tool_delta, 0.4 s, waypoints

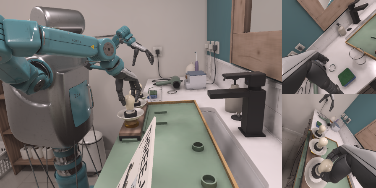R -66 213 671, 0 100 0, 66 0 75, 37, tips 15 20 124, 24 72 125, 6 72 125. L -3 142 1178, 0 100 0, -99 0 11, 96, tips 15 12 123, 21 -106 124, 4 -106 125. Base. Camera 368, -3 28 96, 100 9 0

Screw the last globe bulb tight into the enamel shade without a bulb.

R500500500500500576485t501516497i499491498m500492498 L500500500
